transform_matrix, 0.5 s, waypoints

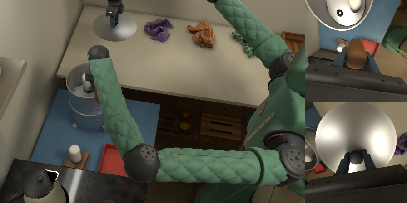R 939 -389 410, 0 0 -100, -4 -100 0, 35. L 855 50 408, 1 0 -100, -99 -13 -1, 49. Camera 477 941 1608, 10 -60 -80, -96 -26 8
right matrix: 0.999 -0.041 0.002 0.939 -0.041 -0.999 0.000 -0.389 0.002 0.000 -1.000 0.410; gripper: 0.035
left matrix: 0.126 -0.992 0.007 0.855 -0.992 -0.126 0.003 0.050 -0.002 -0.007 -1.000 0.408; gripper: 0.049

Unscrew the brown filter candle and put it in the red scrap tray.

right matrix: 0.999 -0.040 0.002 0.940 -0.040 -0.999 0.001 -0.390 0.002 -0.001 -1.000 0.409; gripper: 0.025
left matrix: -0.086 -0.995 0.046 0.769 -0.883 0.097 0.458 0.113 -0.461 -0.002 -0.888 0.281; gripper: 0.039
